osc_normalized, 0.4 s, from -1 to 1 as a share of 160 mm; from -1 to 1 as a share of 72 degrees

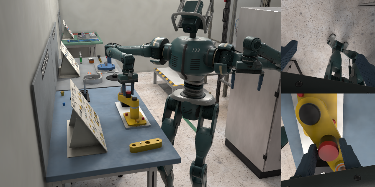R 337 -269 1014, 1 1 -100, 82 -57 0, 41. L 311 390 1168, 0 0 -100, 34 -94 0, 110. Base. Camera 1654 613 1608, -80 -48 -35, -52 86 0

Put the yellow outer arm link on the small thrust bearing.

[0.001, -0.002, 0.002, 0.000, 0.000, 0.000, -0.09, 0.000, 0.000, 0.000, 0.000, 0.000, 0.000, -1.00, 0.000, 0.000, 0.000]
